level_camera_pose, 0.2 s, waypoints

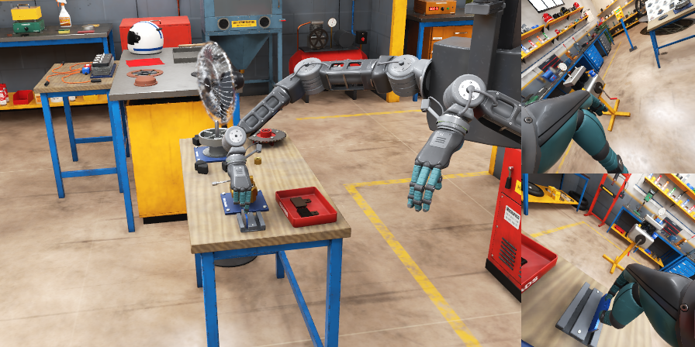R -66 785 1583, -1 100 0, 17 0 -99, 9, tips 15 30 124, 16 64 125, 6 43 72, -10 40 64. L 341 503 1063, 0 100 0, 65 0 76, 96, tips 15 12 123, 21 -106 124, 4 -106 125, -13 -107 122. Camera 850, -1 39 92, 100 2 0
R483696646499600500517500401009t500500500i500500500m500500500r500500500 L585626516500600500565500576096t500500500i500500500m500500500r500500500

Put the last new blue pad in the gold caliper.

R483688646499600500511500401000t501513496i502486496m500500495r500500496 L585626516500600500564500577096
